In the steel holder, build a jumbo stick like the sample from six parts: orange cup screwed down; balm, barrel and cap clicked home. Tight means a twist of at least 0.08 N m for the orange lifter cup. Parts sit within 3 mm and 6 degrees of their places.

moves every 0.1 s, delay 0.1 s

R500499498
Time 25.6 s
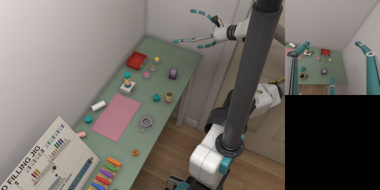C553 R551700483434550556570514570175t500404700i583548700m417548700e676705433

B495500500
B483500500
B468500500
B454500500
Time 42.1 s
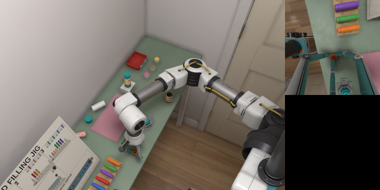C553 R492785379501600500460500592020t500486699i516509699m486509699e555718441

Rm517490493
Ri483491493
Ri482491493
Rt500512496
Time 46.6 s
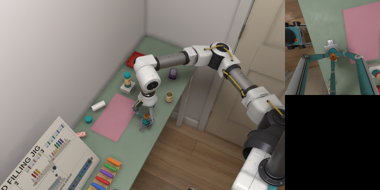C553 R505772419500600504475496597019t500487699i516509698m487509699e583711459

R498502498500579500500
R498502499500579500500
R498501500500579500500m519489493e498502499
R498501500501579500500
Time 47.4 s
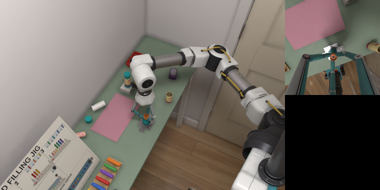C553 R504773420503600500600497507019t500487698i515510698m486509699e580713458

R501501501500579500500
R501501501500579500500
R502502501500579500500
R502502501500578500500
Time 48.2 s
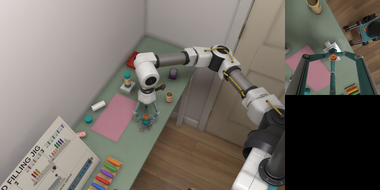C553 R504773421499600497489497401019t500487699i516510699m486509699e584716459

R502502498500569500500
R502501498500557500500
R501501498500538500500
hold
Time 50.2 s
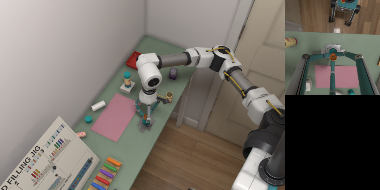C553 R505773421497600498418497443020t500486699i516510699m486509699e586717460

Rt500499500i501501500m499501500
R500501498500498500500t500498499i501501499m498501499
R500500498500495500500t500497500i502501500
R500499498501481500500t500493500i504502500m496502500
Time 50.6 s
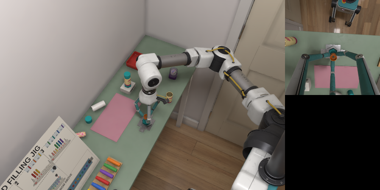C553 R505774421497600498419496441025t500484698i518511699m484510699e586717460

R499498498501464500500
R499498498501446499500t500496500i501501500
R499498498501434499500i499499500
R499498497501427499500m499500500
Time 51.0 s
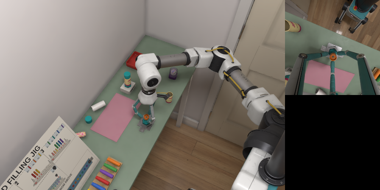C553 R504774420498600498450497414034t500477699i521513699m480512699e585717459

R499498497501424500500
R500498497501423500500t500499501
R500498498501423500500
R500498498502423500500
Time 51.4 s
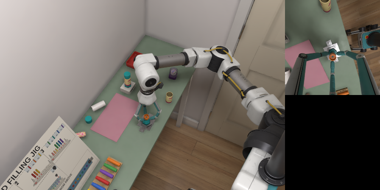C553 R504774420500600498531498405034t500476699i520512699m480512699e583716459

R500498498501423501500
R500499498501422501500
R501499498501422501500
R501499498501422501500e502495501
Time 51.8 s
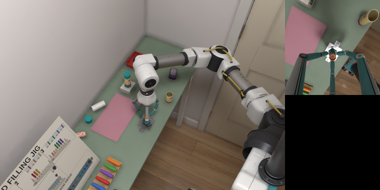C553 R504774420500600500593499463034t500476700i520512699m480512699e583715459

R501499498501423500500
R500499499500423500500
R500499499500423500500
R500499499500423500500
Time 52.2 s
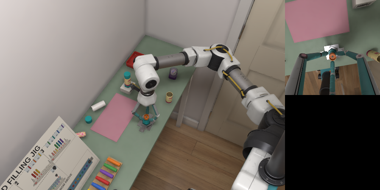C553 R504774420500600500588500547034t500476700i520512699m480512699e583714459

R500499499500422500500
R500498499500422500500
R500499499500422499500
R501499499500423500500
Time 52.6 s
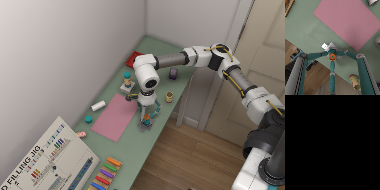C553 R504774420500600500521500598034t500476700i520512699m480512699e583713459

R501499499500423500500
R501499499500423500500
R500499499501423500500
R500499498501422500500
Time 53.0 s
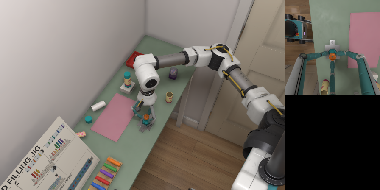C553 R504774420500600500439500579034t500476700i520512699m480512699e583713459

R500499498500424500500e500496500
R500499498500432499500
R500499499500444499500
R500498499500463500500
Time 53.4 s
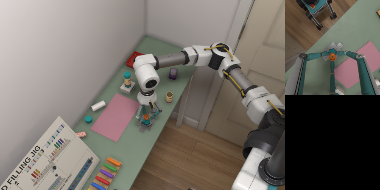C553 R504774420500600500400500510034t500476700i520512699m480512699e583712459

hold
hold
hold
hold
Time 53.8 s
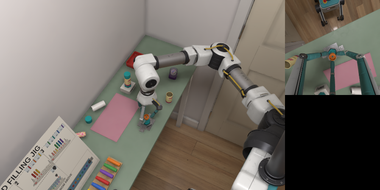C553 R504774420500600500401500485034t500476700i520512699m480512699e583712459

hold
R500499498500501500500t500506500i497498501m504498501
hold
R500500498500502500500t500506500i496498500m504498500
R500500499500502500500t500506500i495497500m505497500
R500500499501503500500t500506500i495497500m505497500
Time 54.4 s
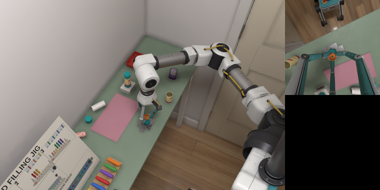C553 R504774420500600500401500486025t500482700i517510700m483510700e583712459

R500500499501505500500t500502499i499499499m502499499
R500500499500519500500t500506498i493496497m507495497
R500500499500535500500t500511495i486493494m513492494
R500500499500554500500t500514495i483491494m516490494
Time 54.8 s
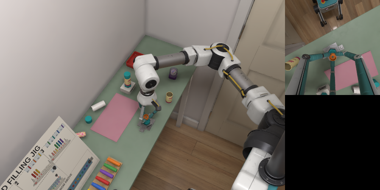C553 R504774420500600500400500493022t500484700i516508699m485509700e583712459

R500500499500566500500
R500500498500574500500t500511497m515490494
R500500499500577501500i483492494
R501500499500578501500
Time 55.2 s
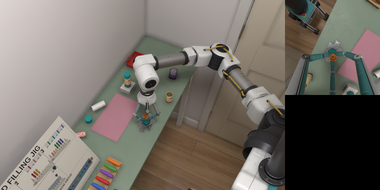C553 R504774420500600500417500556020t500486699i515508699m486509699e583713459

R501500499501578500500
R501500499500578500500e502500501
R500500498500578500500
R500500499500578501500
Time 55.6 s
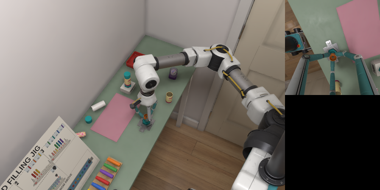C553 R504774420500600500490500600020t500485699i515508699m486509699e583714459

R500500499500577500500
R500500499500577500500
R500500499500578500500
R500500498501578500500
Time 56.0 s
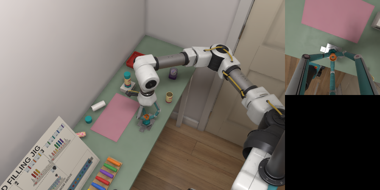C553 R504775420500600500570500572020t500485699i515508699m486509699e583714459

R501500498501578500500
R501500498500578500500
R500500499500578500500
R500500499500578500500e501502500
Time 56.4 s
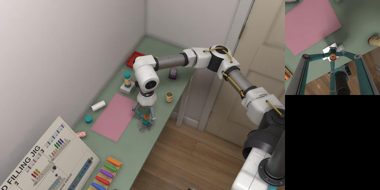C553 R504775420500600500600500493020t500485699i515508699m486509699e583715459

R500500499501578500500
R500500498501578500500
R500500498501577500500i483493494m516491494
R500500498500577501500
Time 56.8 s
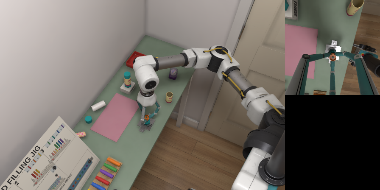C553 R504775420500600500558500419020t500485699i515508699m485509699e583716459

R500500499500578501500
R501500499500578501500
R501500499500576500500
R500500498500568500500e500502500
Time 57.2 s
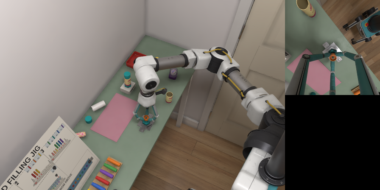C553 R504776420500600500475500403020t500486699i515509699m486509699e583718458

R500499498500556500500
R500499498500537500500
hold
R500499499
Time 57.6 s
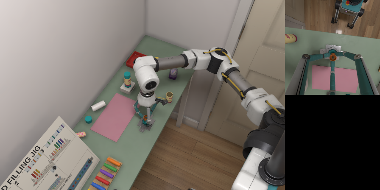C553 R504776420500600500420500440020t500486699i515509699m486509699e583718458

R500499499500502500500
hold
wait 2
R500499499500499500500t500506498i491496497m508495497
Rt500499500i500500501m500500501
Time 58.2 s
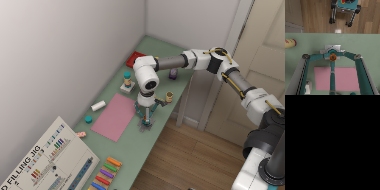C553 R504776420500600500417500445020t500486699i515509699m486509699e583718458

R500499498500498500500i501500500m499500500
R500499498500495500500t500499500i501501500m499501500
R500499498500481500500t500498500i502501499m499501499
R500498499500464500500t500498500i502501500m498501500
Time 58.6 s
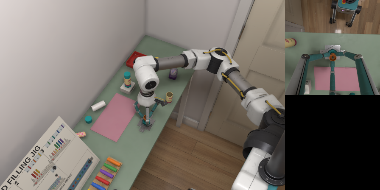C553 R504776420500600500418500443023t500484699i516510700m484510700e583718458

R500498499500446500500t500496500i503502500m497502500
R500497499500434500500t500498500i501501500m498501500
R501498498500427500500t500497500
R501498498501423500500
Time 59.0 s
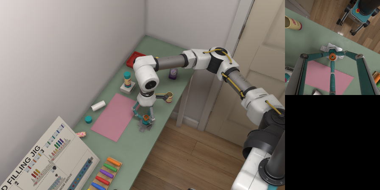C553 R504776420500600500455500410030t500480699i519511699m481511700e583718458

R501498498501422500500
R500498499500422500500
R500498499500422500500i501500500
R500499499500422500500
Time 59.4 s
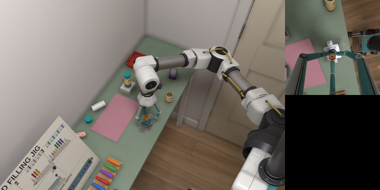C553 R504775420500600500539500408031t500478699i519511699m481511700e583717459

R500499499500422500500
R500499499500422500500e502495501
R500499499500422500500
R500498499500422500500
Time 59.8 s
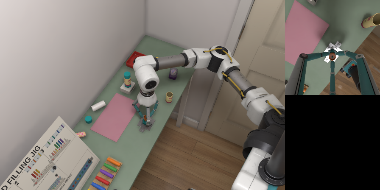C553 R504775420500600500596500471032t500478699i520511699m481511700e583716459

R501499498500422500500
R500499498500422500500
R500499498500422500500
R500498499500422500500
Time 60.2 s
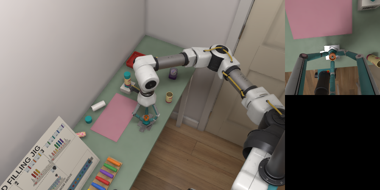C553 R504775420500600500583500555032t500478699i520511699m481511700e583715459

R501498499500423500500
R501499499500423500500
R501499499500422500500
R500499499500422500500
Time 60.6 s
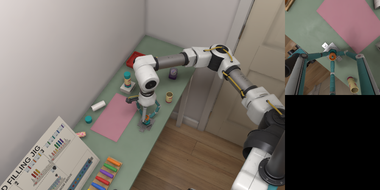C553 R504775420500600500512500599032t500478699i520511699m481511700e583714459

R500499499500422500500
R500499499500422500500e502496501
R500499499500422500500
R500499498500424500500
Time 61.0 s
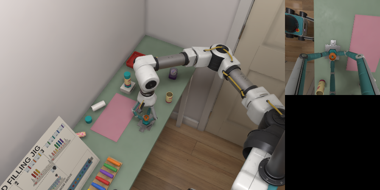C553 R504775420500600500431500573032t500478699i520511699m481511700e583714459

R500499498500432500500
R500499499501444500500
R500499499501463500500
hold
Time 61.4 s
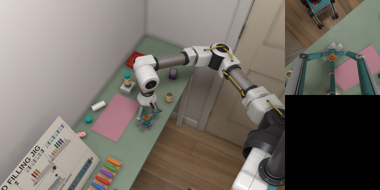C553 R504775420500600500400500503032t500478699i520511699m481511700e583713459

R501499498500493500500
hold
hold
hold
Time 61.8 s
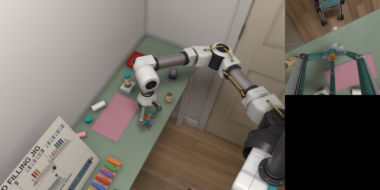C553 R504775420500600500401500486032t500478699i520511699m481511700e583713459

R500499499t500505500i496498500m504497500
R500499499500501500500
R500499499500502500500t500505500i496498500m504497500
R500500499500503500500t500505500i496498500m505497500
Rt500499500i496498500m501500500
